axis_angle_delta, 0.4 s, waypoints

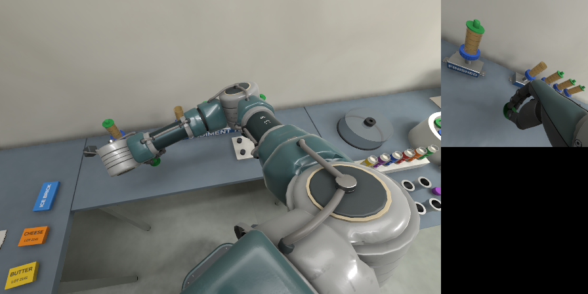R 512 -59 118, 0 1 -100, 68 -73 0, 3, tips 16 36 124, 23 51 124, 6 58 125, -10 40 63, -21 39 56. Base. Head -38 58. Camera 108 -45 709, 42 -33 -85, -62 -78 0

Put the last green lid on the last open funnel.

position: 4.2 -7.4 5.8; rotation: -0.57 0.79 -0.23 0.1; gripper: 0.0; thumb: 0.1 1.1 -0.4; index: -0.1 -0.4 -0.1; middle: 0.0 -0.9 -0.4; ring: 0.0 0.0 -0.4; little: 0.0 0.0 -0.3
base: 0.0 0.0 0.0
